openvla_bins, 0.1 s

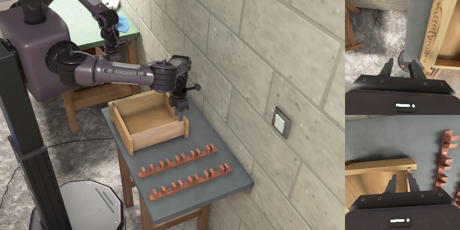R 28 4 1742, -1 75 66, 41 61 -68, 30. L -284 -212 1859, 0 74 67, 41 61 -68, 50. Base. Camera 1286, 0 -74 -67

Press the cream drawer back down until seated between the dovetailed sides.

127 130 130 128 128 128 70 128 128 128 128 128 128 116 128 128 128
